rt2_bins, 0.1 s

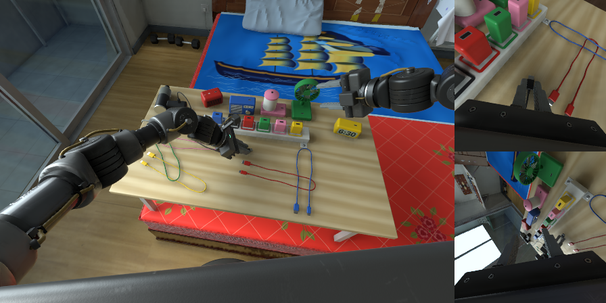R 573 -327 1007, 65 44 -62, -57 -27 -78, 47. L 562 -114 777, 7 -70 -71, -99 -11 0, 14. Base. Head -5 57. Camera 120 -7 1448, 55 -5 -84, -9 -100 0

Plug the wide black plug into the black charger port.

0 128 128 128 128 128 128 145 128 129 133 128 126 126 239 128 128 128 128 128
